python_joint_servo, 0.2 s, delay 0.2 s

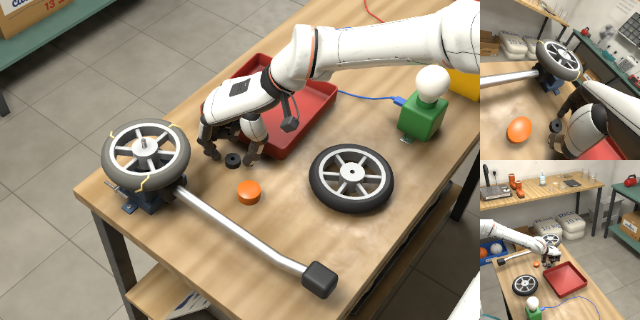R joints 8 17 108 34 36 -77, 665 9 21, -1 0 -100, 89 45 -1, 23, tips 22 36 176, 21 100 178, 9 61 98, -14 57 87, -31 56 78. Torso joints 421. Camera 171 565 878, 42 -49 -76, -77 -64 -1
arm.servo_j([0.144, 0.304, 1.878, 0.586, 0.626, -1.343])
arm.gripper.move(0.023)
arm.move_thumb(0.022, 0.036, 0.176)
arm.move_index(0.021, 0.100, 0.178)
arm.move_middle(0.009, 0.061, 0.098)
arm.move_ring(-0.014, 0.057, 0.087)
arm.move_little(-0.031, 0.056, 0.078)
torso.move(0.421)

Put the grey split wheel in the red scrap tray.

arm.servo_j([0.144, 0.252, 1.838, 0.473, 0.708, -1.257])
arm.gripper.move(0.025)
arm.move_thumb(0.022, 0.035, 0.177)
arm.move_index(0.021, 0.099, 0.178)
arm.move_middle(0.009, 0.062, 0.105)
arm.move_ring(-0.014, 0.057, 0.092)
arm.move_little(-0.031, 0.056, 0.084)
